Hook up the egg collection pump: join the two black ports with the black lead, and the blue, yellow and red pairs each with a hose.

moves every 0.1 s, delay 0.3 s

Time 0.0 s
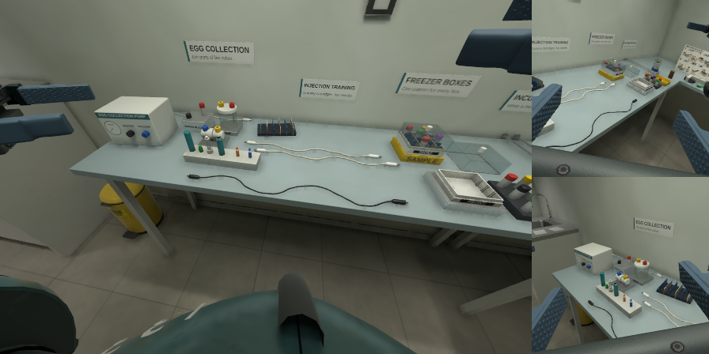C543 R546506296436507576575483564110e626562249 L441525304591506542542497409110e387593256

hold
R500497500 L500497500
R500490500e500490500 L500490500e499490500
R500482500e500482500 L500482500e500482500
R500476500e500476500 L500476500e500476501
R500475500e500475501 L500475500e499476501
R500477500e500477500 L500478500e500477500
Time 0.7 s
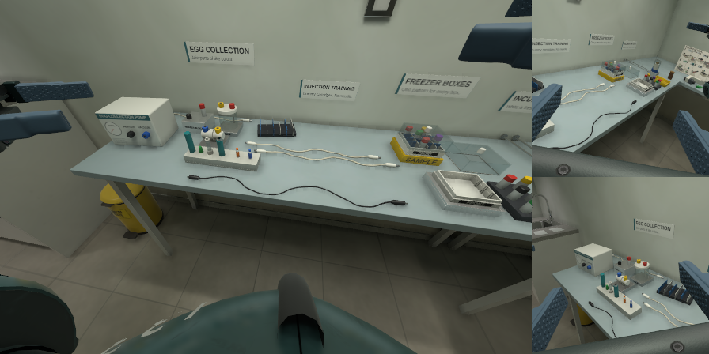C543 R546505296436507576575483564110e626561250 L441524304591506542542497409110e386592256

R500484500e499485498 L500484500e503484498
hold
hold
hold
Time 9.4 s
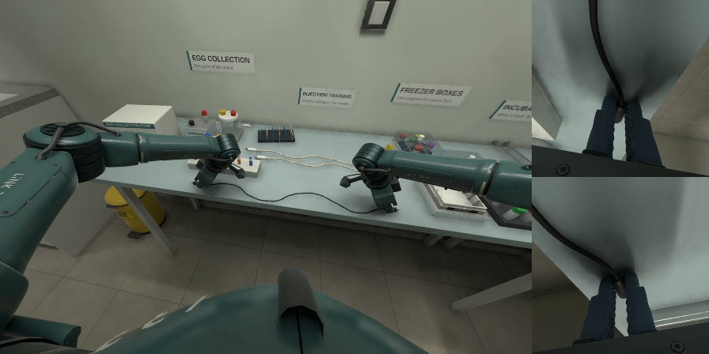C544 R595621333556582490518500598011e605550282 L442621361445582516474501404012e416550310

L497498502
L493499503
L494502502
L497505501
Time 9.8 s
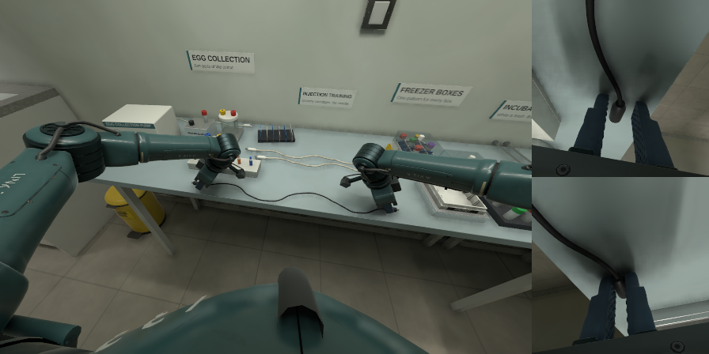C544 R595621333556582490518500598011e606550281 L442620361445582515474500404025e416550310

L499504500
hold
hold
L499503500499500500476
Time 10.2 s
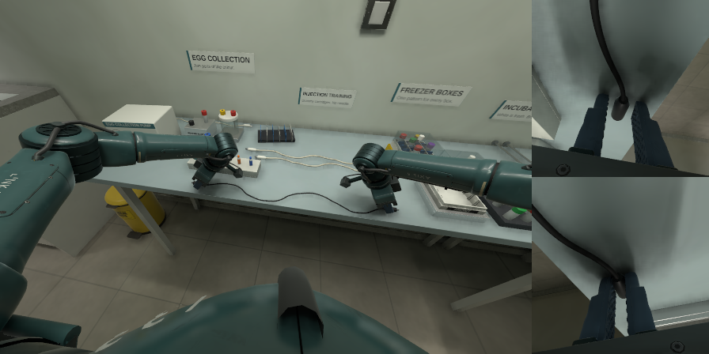C544 R595621333556582490518500598011e605550282 L440621361445582516474501404025e415550310

hold
hold
hold
hold
hold
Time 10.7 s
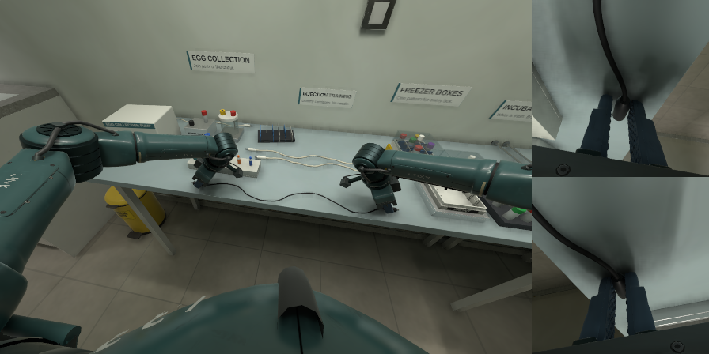C544 R595621333556582490518500598011e605550281 L440621362445582516473501404013e415550309

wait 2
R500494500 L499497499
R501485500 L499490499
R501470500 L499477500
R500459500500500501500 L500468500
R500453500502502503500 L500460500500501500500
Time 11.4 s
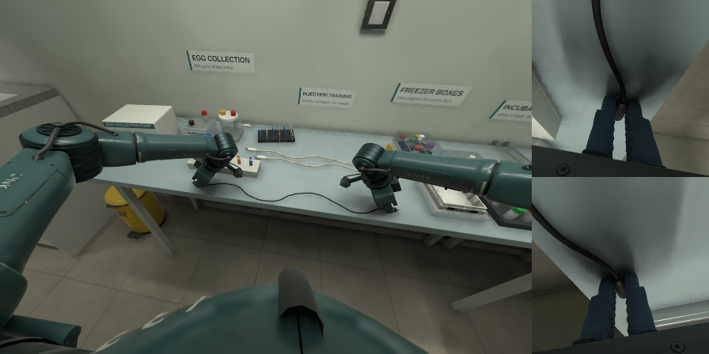C544 R595621333556582490518500598011e606550281 L440620361445582515473500404012e415550309

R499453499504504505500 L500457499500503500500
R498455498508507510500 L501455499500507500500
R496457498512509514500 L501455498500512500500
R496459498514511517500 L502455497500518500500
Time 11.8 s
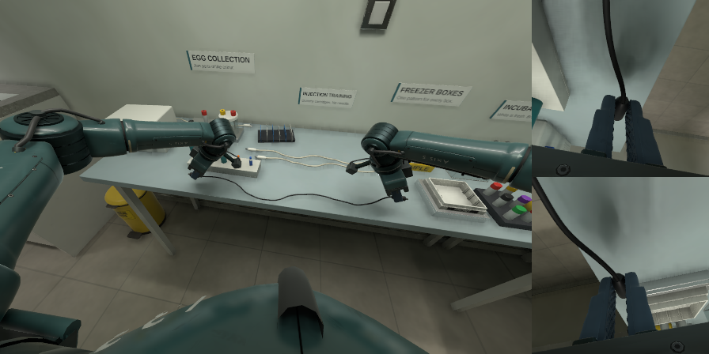C544 R595603333553584491519498598011e610541278 L440606361445582516472500404013e412541308

R496459497515512519500 L502455496500522500500
R495460496516513520500 L503455493499524500500
R495460494516513519500e520491468 L504455490499524500500
R495461493515512518500 L504458488500522500500
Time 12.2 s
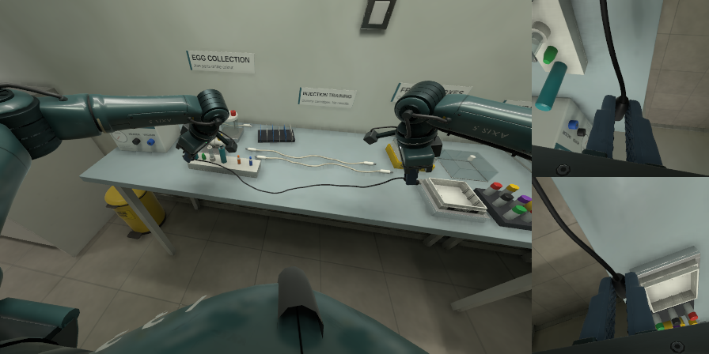C544 R593585332534594500534487593011e618535268 L440587360450582527453501412012e404532304

R496463493514511517500 L504463488500519500500
R497473494511509514500 L503473490500515500500
R498482496507506509500 L502482493500510501500
R498491498503502504500 L501492497
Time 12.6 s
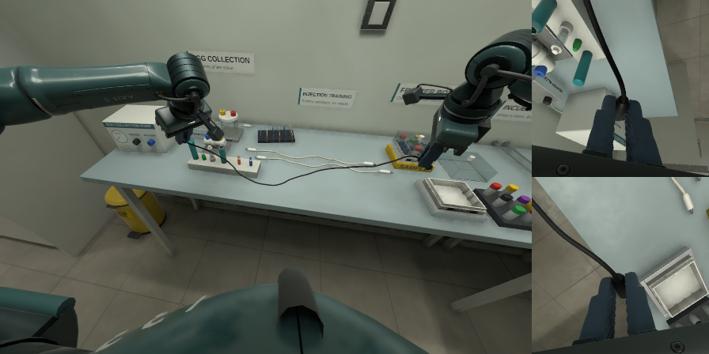C544 R591569330509598519555479581011e626533255 L442569356462582542427501432012e396525297

L500498499499501500500
hold
R501501500500500500500 L500500500
hold
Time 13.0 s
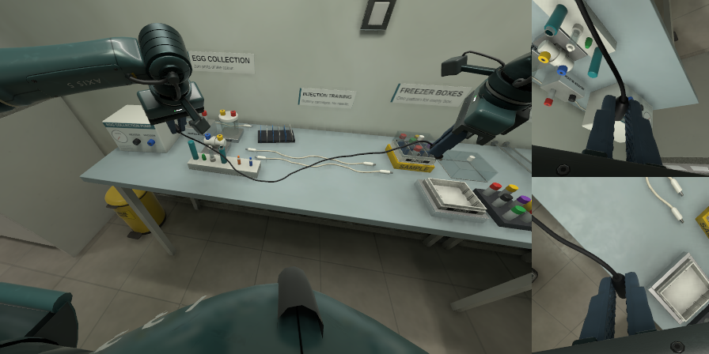C544 R590562328500596528562478575011e627533251 L443563353466582547419500442012e394524295

hold
hold
B500501500
B501503500
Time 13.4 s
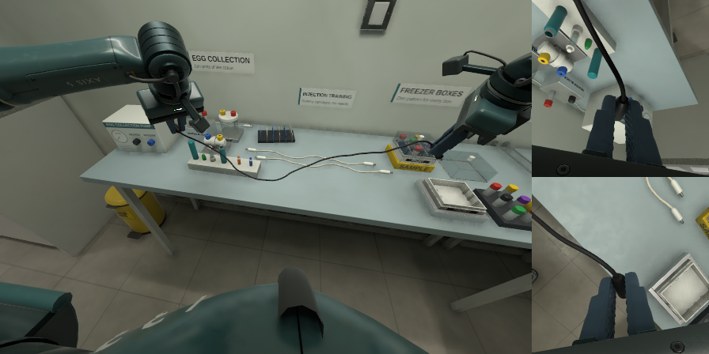C544 R591563328500596528562478575011e627533251 L443563353467582546419500442012e394524295

B502506500
B503510500
B504514500
R499499500 B506518500
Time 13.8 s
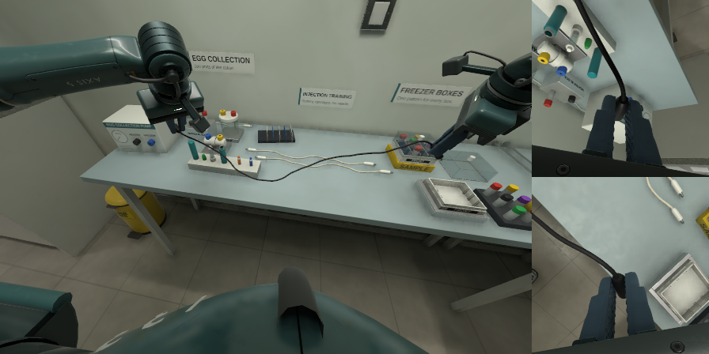C544 R591563328500596528562478575011e627533252 L443563353467582546419500442012e394524295

B507521500
B508524500
B508526501
B509529501
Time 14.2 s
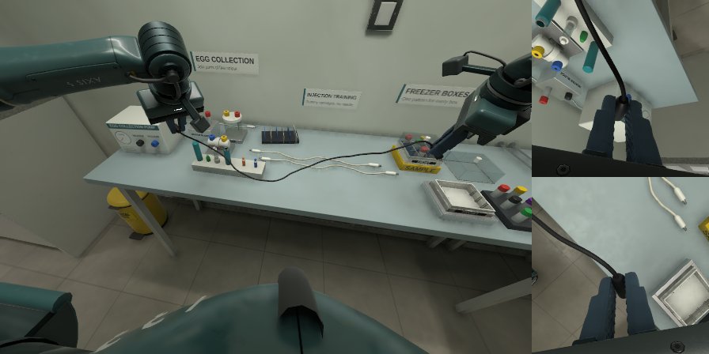C544 R590563328500596528562478575011e626533252 L443563353467582546419500442012e393524296

B510532500
B511534500
B511536500
B511537500
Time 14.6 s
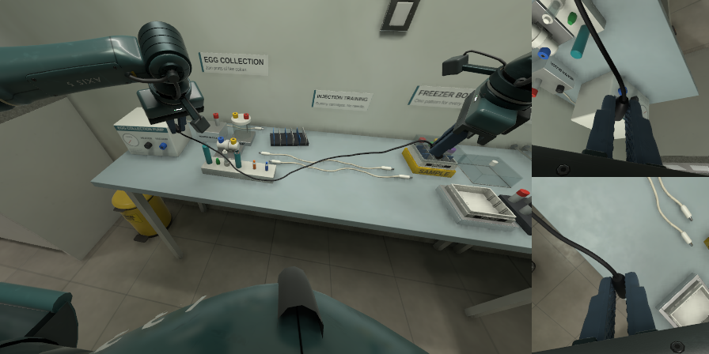C544 R590563328500596528562478575011e626533252 L443563353467582546419500442012e392524296

R500500500 B512538500
B513539501
B513540501
B513541500
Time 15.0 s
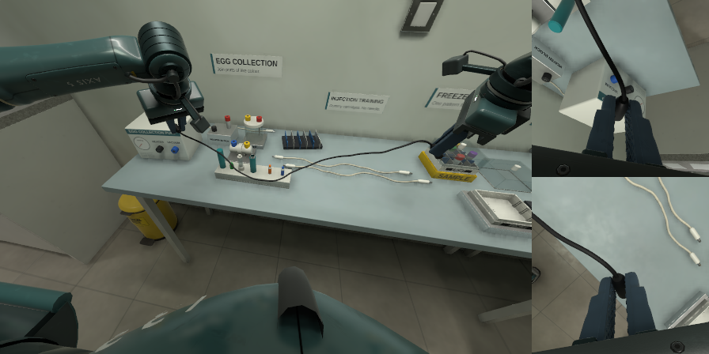C544 R590563328500596528562478575011e625533252 L443563353467582546419500442012e392524296

B513541500
B512541500
B512540501
B512539500
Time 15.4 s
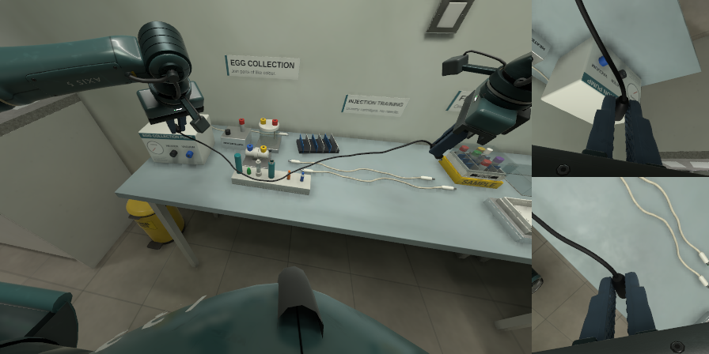C544 R591563328500596528562478575011e625533252 L443563353467582546419500442012e392524296

B512537500
B512536500
B511534501
B510533501
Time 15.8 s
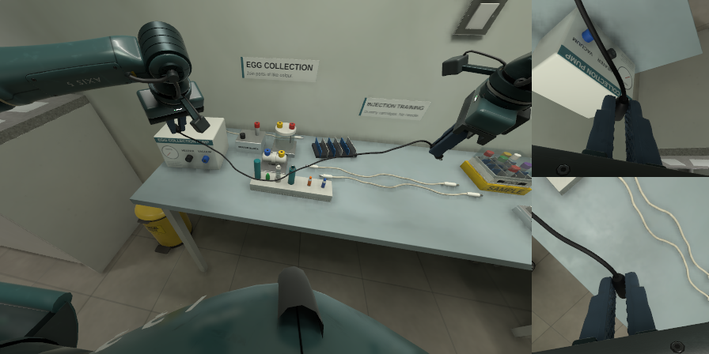C544 R591563328500596528562478575011e627533251 L443563353467582546419500442012e394524295

B509530500
B508527500
B508524500
B507521500
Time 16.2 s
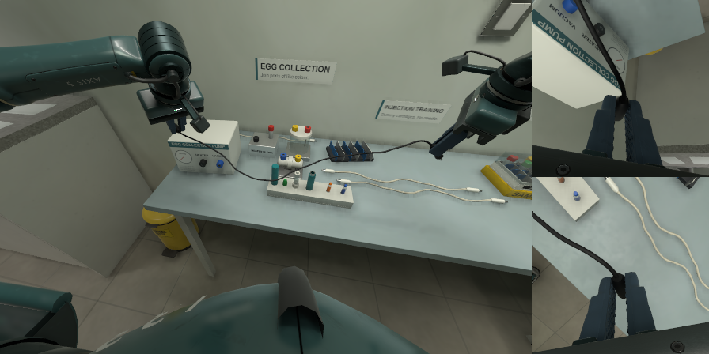C544 R591563328500596528562478575011e626533252 L443563353467582546419500442012e393524296

B506518500
B504515500
B503512500
B502508500
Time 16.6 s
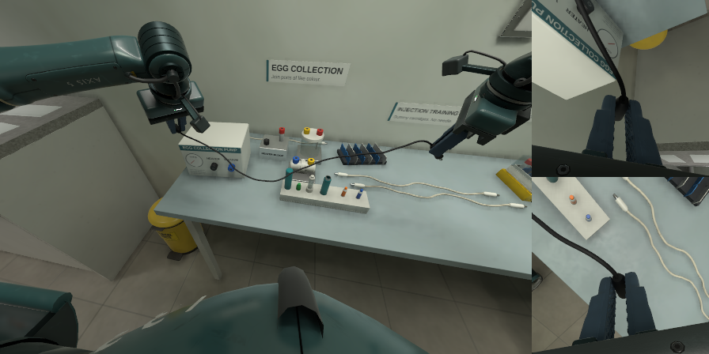C544 R591563328500596528562478575011e627533252 L443563353467582546419500442012e393524295

B502504500
hold
hold
R500500500
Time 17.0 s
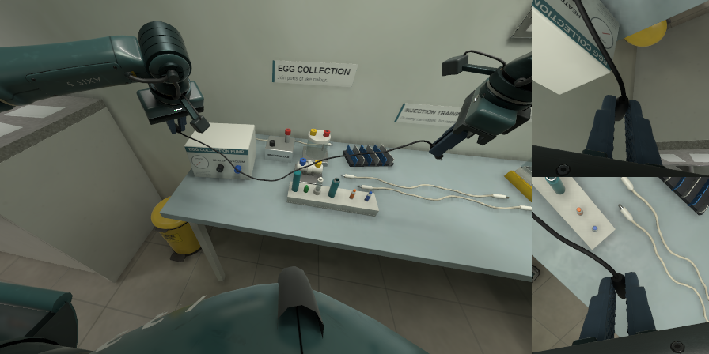C544 R591563328500596528562478575011e627533251 L443563353467582546419500442012e394524295

hold
hold
hold
hold
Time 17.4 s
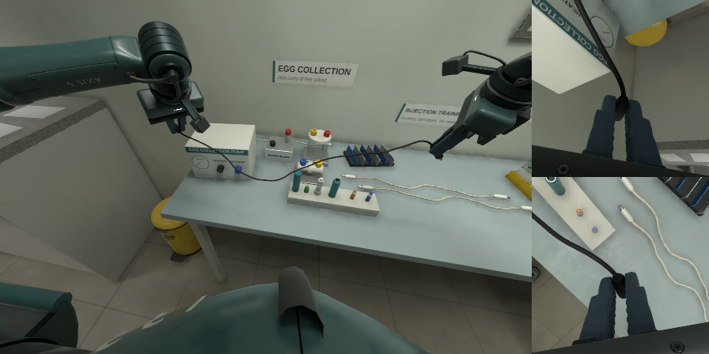C544 R590563328500596528562478575011e627533251 L443563353467582546419500442012e394524295

hold
R494494504501501502500 L501496500500501500500
R486487509503502504500 L503490499500503500500
R475477516506504507500 L505483499500506500500
R467470522508506509500 L508477499500508500500
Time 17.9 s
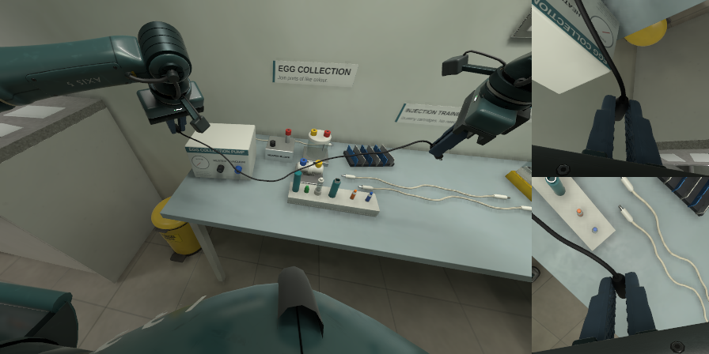C544 R590563328500596528563479575011e627533252 L443563353467582546419500442012e394523295

R460465527509508511500 L510471499500510500500
R457464530510508512500 L513468498500512500500
R454470531510508512500 L515471497500514500500
R453480532510507512500 L518479497500515500500
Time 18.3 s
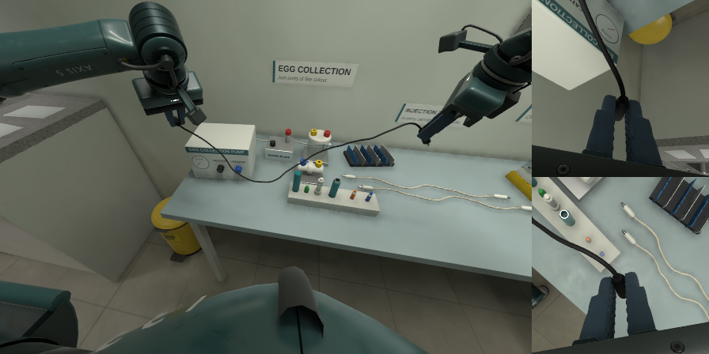C544 R579552336492593536570479569011e623529260 L445555352471582549414500449012e394520294

R450494533509506511500e479495525 L521492496500516500500
R449504534508506510500e477499526 L523504495500516500500
R448509535508506509500 L524517495500517499500
R448512536508506509500 L524526495500516499500
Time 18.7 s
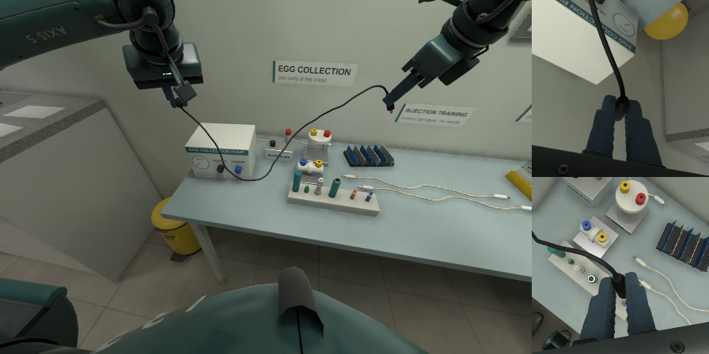C544 R560542349482585550580483557011e614526271 L452544351481582554405500468012e395517294

R448513536508506510500 L521532495500514500500
R448514535508506510500 L518534495500512500500
R450516534507506509500 L513537496499509499500
R452519532507506508500 L508539498500506499500e498514502
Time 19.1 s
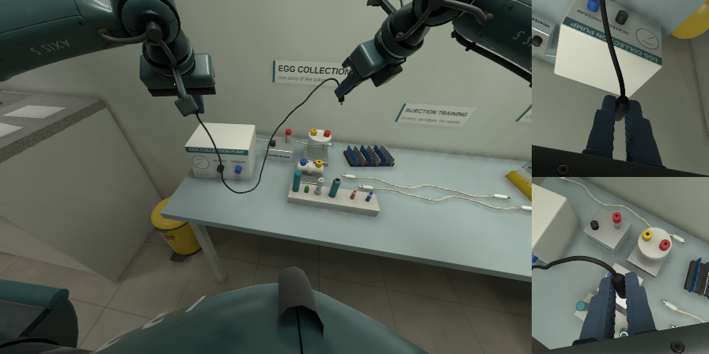C544 R538545364476576561587488549011e602528283 L462552349495582557400500491012e395521295

R461528527507505507500 L505541499500504500500
R471538521506504506500 L503542499500503500500
R481550515504503505500 L502542499500502500500
R487557510503503504500 L502540499500502500500
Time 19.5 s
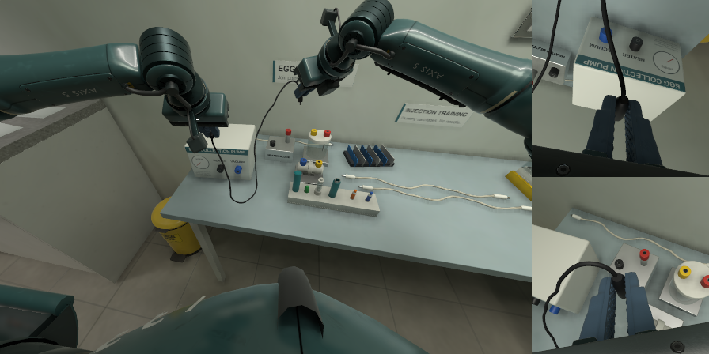C544 R518552378473566570591495540011e588534292 L467568348501582558400500502012e394528296

R491558507503502503500 L502534499500502500500
R492553506502502503500e492529501 L502527499500502500500
R494541504e493522500 L501519499
R496527502501501501500e495514500 L500513500
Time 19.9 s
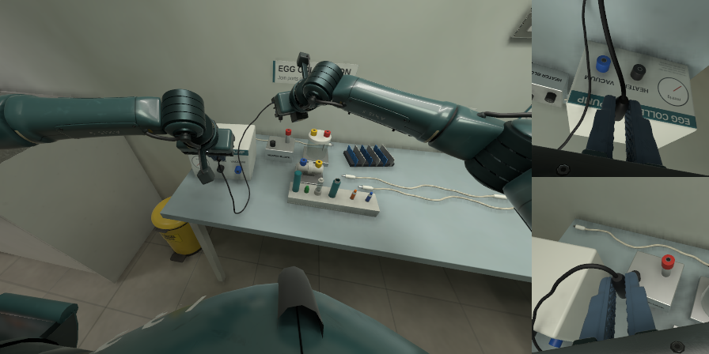C544 R510573384472560575593498536011e583547295 L468585347503582557400500506012e394535297

R499513501 L500507500
hold
hold
hold
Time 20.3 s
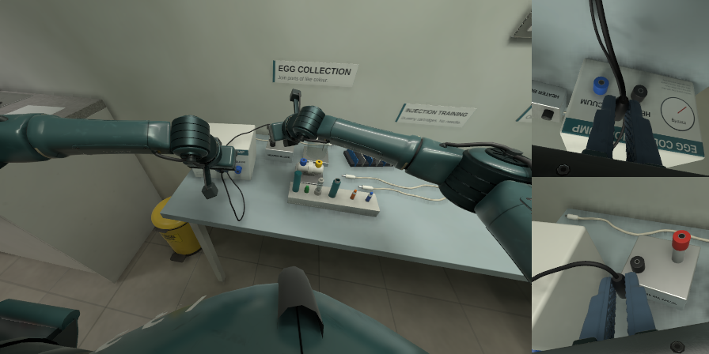C544 R508588385472558577594500535011e581553295 L468592347504582557400500507012e394538298

hold
R501501509 L497507501
R503502520 L493515503500501500500
R504503529 L488525504
R503504533 L487529505
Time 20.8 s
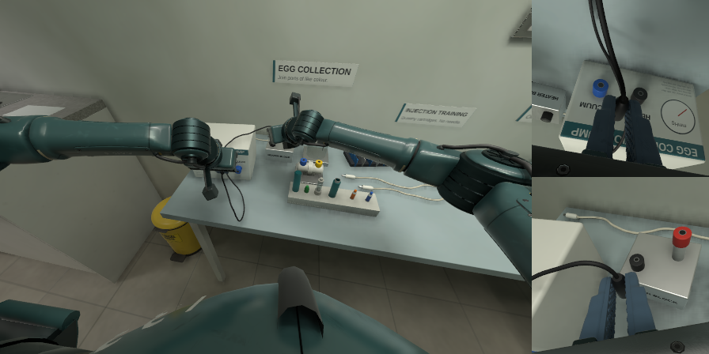C544 R508589385472558577594500534011e580553295 L468592347504582557400500507012e394538298

R501506532 L490527506
R500507527500500501500 L493522507e499507499
R499506517 L497513506e501501501
R499503508 L500506503e501501501
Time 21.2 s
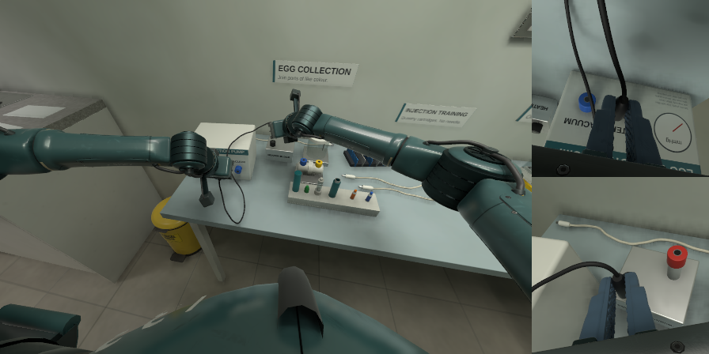C544 R509590398472558577594500535011e571553298 L464603349504582557400500508012e392543296

R499501502 Le500502500
L500501500
hold
hold
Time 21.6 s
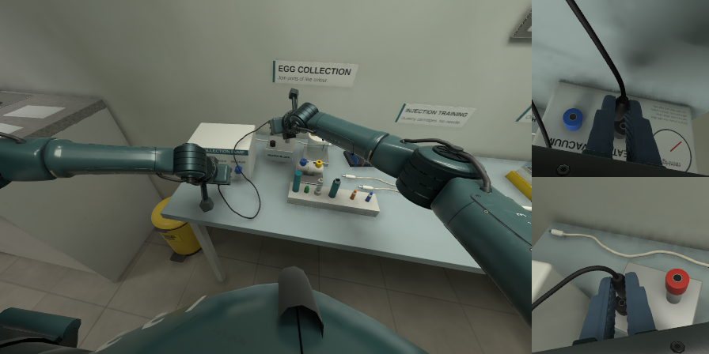C544 R509592404471557577594501535011e565554298 L462608351504582557400500508012e392545296

R498504499 L497500503
R496508498500500499500 L494499506
R495511498 L493499509500500499500
R495511499 L493499510
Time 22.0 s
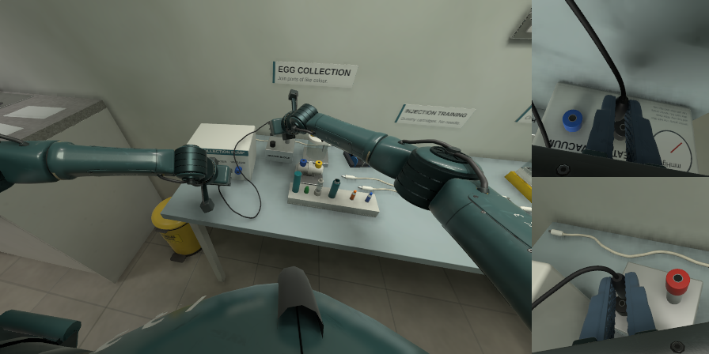C544 R509593404471557577594501535011e565555298 L462609351504582557400500508012e392545296

R497511499 L496500509
R499509500 L499500508
R501507500 L501500507
R500506500 L501500506501500500500
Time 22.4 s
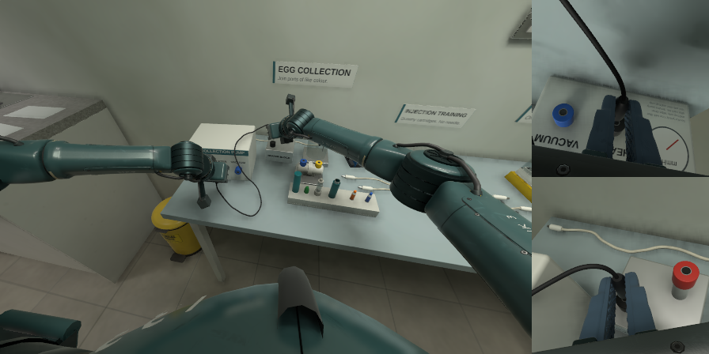C544 R507597403472558577594500535011e563557298 L459608355505582557400501508012e391545295

hold
hold
hold
R501510499498500499500
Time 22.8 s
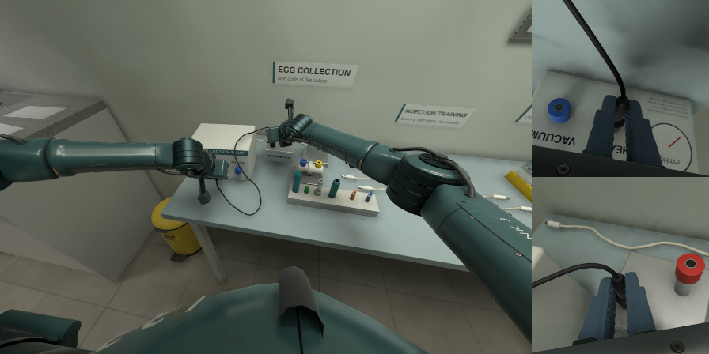C544 R507599403472557577594500535011e562558298 L460608358505582558400500508012e391545296

R502515499497500499500 L500500503
R503519499496501499500
R503523498495501498500 L500501503
R503520498
hold
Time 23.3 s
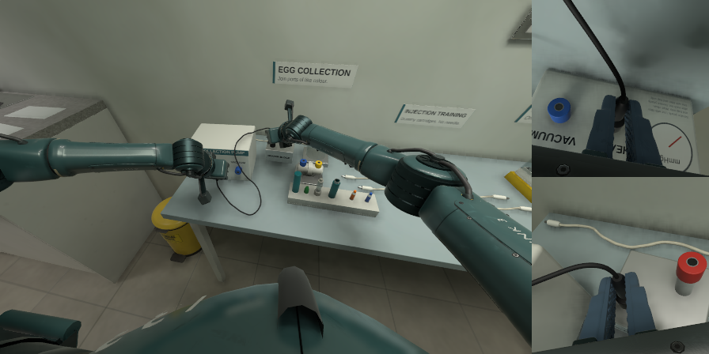C544 R507601404472557577594500535011e561559298 L460608358505582558400501508012e392545296

hold
R503516499496501499500 L500500507
R503511499497501499500 L500499511501500500500
R502506500498500499500 L500498513503500500500
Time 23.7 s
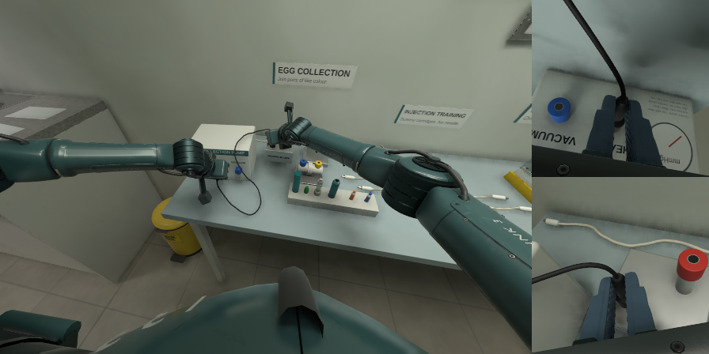C544 R507601404472557577594499535011e561559299 L460608358505581558400501508012e392545297

R501502501499500500500 L500497515
R501501501
L500496511
hold
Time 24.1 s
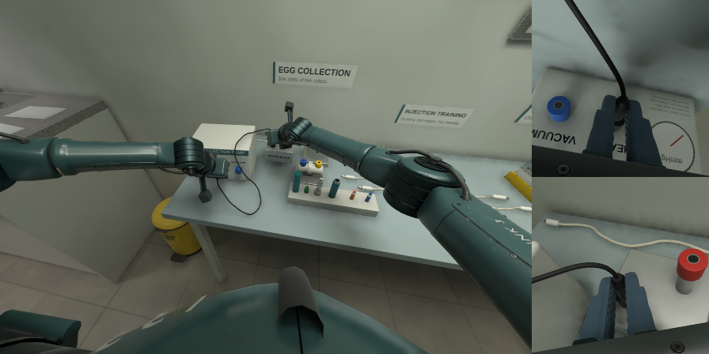C544 R507601404472557577594499535011e562559298 L460608359505581558400500508012e392545297

hold
R500499501500500500500 L499499504502499499500
R499497500501500500500 L499501499501500499500
L499501498500500500500
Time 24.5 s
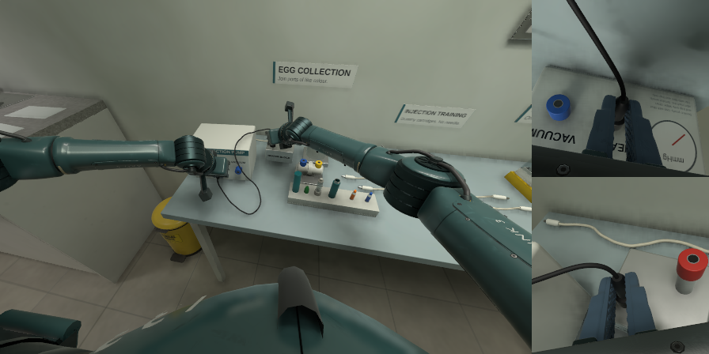C544 R507601404472557577594500535011e562559298 L460608360505582557400500508012e392545297

hold
R500497501 L500501498
hold
R500497501501500500519 L500501498500500500519
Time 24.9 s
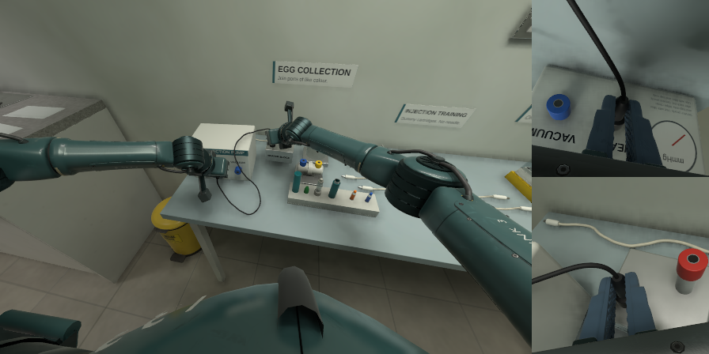C544 R507601403472557577594500535011e562559298 L460608359505582557400501508012e392545296

R500498501
R500500500 L500500499
R501504498499500500500 L500499501
R502502497 L500497500
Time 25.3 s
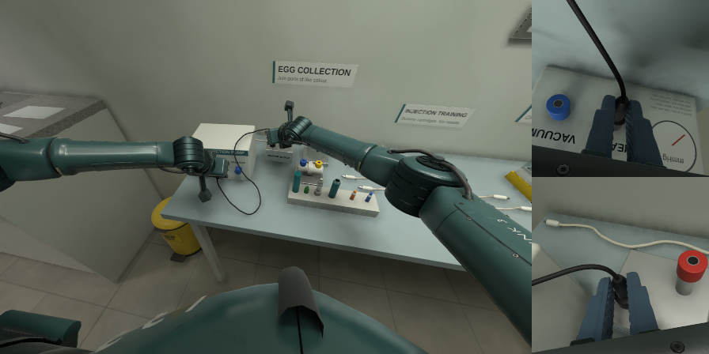C544 R507600404472556578594499535023e562558298 L460608359505582558400501508022e392545296

R504494490 L499490494
R507486481 L500481488
R517480471500499498500 L504469483500498500500
R526477464498498497500 L510461481500495500500
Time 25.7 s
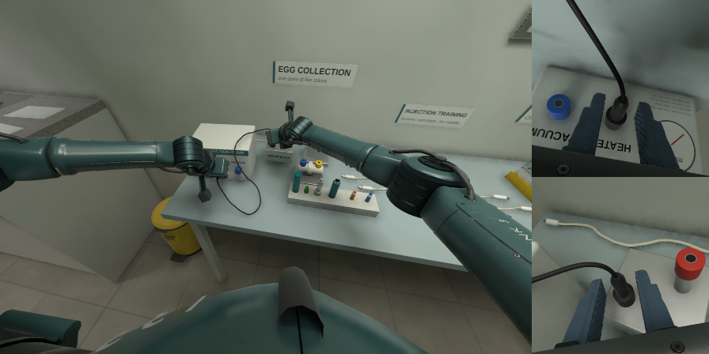C544 R507600401472557577594500535030e565558297 L459607358505582557400501508031e391544295

R537475460497497496500e557480484 L519455483500490500500e516477512
R544477458495496495500e557476479 L528454486500485500500e532474523
R549479458494496493500 L535458487500479500500e547476530
R550481457494495492500 L537465487500475500500e555478530
